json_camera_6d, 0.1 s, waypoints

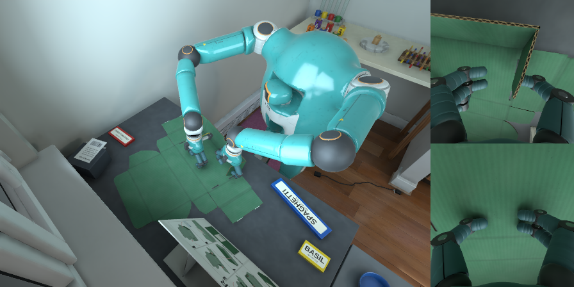R -86 72 1027, -2 65 76, 56 63 -53, 45, tips 0 -31 130, 12 31 130, -12 31 131. L 52 100 950, -8 52 85, 60 71 -37, 45, tips 0 32 130, 12 -31 130, -12 -31 130. Base. Camera 838, 1 -64 -77
{"right": {"position": [-0.086, 0.072, 1.027], "rotation": [0.828, -0.413, 0.379, 0.560, 0.633, -0.534], "gripper": 0.045, "thumb": [0.000, -0.031, 0.130], "index": [0.012, 0.031, 0.130], "middle": [-0.012, 0.031, 0.131]}, "left": {"position": [0.052, 0.100, 0.950], "rotation": [0.794, -0.480, 0.372, 0.602, 0.707, -0.372], "gripper": 0.045, "thumb": [0.000, 0.032, 0.130], "index": [0.012, -0.031, 0.130], "middle": [-0.012, -0.031, 0.130]}, "base": [0.000, 0.000, 0.000]}

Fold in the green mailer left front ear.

{"right": {"position": [-0.087, 0.083, 1.040], "rotation": [0.831, -0.412, 0.374, 0.556, 0.640, -0.531], "gripper": 0.051, "thumb": [0.000, -0.030, 0.133], "index": [0.012, 0.038, 0.134], "middle": [-0.012, 0.036, 0.133]}, "left": {"position": [0.038, 0.075, 0.982], "rotation": [0.747, -0.585, 0.315, 0.664, 0.634, -0.397], "gripper": 0.045, "thumb": [0.000, 0.032, 0.129], "index": [0.012, -0.031, 0.130], "middle": [-0.012, -0.029, 0.131]}, "base": [0.000, 0.000, -0.001]}
